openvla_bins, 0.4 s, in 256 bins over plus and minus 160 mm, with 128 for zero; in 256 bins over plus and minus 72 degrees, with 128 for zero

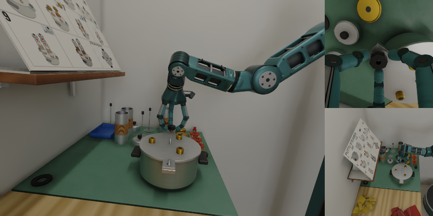R 35 70 649, -7 97 22, 5 23 -97, 37, tips 0 -27 152, 23 13 152, -23 13 152. Base. Camera 341, 7 -97 -22

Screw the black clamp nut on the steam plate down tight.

128 128 127 133 47 109 55 128 132 128 125 126 128 132 126 128 128 128 128
